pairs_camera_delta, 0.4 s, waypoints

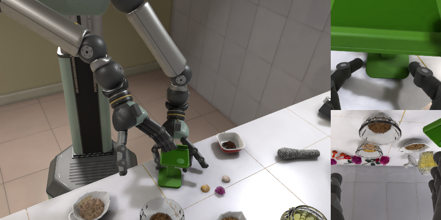R -48 119 750, 42 90 -6, 75 -31 59, 126, tips 0 -76 145, 23 74 147, 0 74 147, -23 74 147. L 21 177 923, -8 98 -20, -100 -8 2, 66, tips 0 43 145, 23 -102 129, 0 -41 146, -23 -103 129. Camera 718, 7 -80 -60

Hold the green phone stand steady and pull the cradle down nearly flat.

R: position x=-34 y=-44 z=+2 rotation rx=+0.3 ry=-0.2 rz=+0.2 thumb thumb_x=+0 thumb_y=+0 thumb_z=+0 index index_x=+0 index_y=-1 index_z=+0 | L: position x=+5 y=-56 z=+16 rotation rx=+0.0 ry=+0.1 rz=+0.0 grip=+32 thumb thumb_x=+0 thumb_y=+18 thumb_z=+0 index index_x=+0 index_y=+0 index_z=+0 middle middle_x=+0 middle_y=-17 middle_z=+0 ring ring_x=+0 ring_y=-1 ring_z=-1
